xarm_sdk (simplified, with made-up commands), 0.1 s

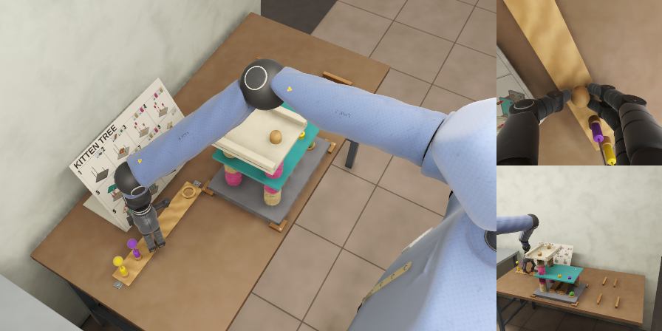R 834 128 30, 0 1 -100, -94 35 1, 27, tips 0 -25 176, 15 23 178, -15 24 178. Base. Camera 112 474 1501, 37 -42 -83, -76 -65 -1
arm.set_servo_cartesian([834.2, 128.0, 30.0, 179.7, 0.5, -110.7])
arm.set_gripper_position(148)
arm.move_thumb(0.0, -25.3, 176.0)
arm.move_index(15.2, 23.2, 177.8)
arm.move_middle(-15.2, 24.4, 177.8)
base.move(0.0, 0.0, 0.0)

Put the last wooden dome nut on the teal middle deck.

arm.set_servo_cartesian([834.6, 127.9, 29.5, 179.8, 0.5, -110.7])
arm.set_gripper_position(31)
arm.move_thumb(0.0, -6.2, 168.5)
arm.move_index(15.2, 8.4, 172.7)
arm.move_middle(-15.2, 9.5, 172.7)
